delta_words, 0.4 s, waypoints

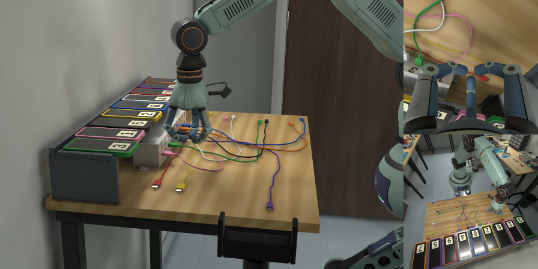R -24 387 1140, 1 100 3, -26 4 -97, 15, tips 0 -15 133, 14 8 133, -13 8 133. Base. Camera 474, 0 31 95, 100 -1 0

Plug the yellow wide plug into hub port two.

R right 1 up 3 near 15 tipnear 2 ccw 24 tipright 1 close 1t500499500i500501500m500500500
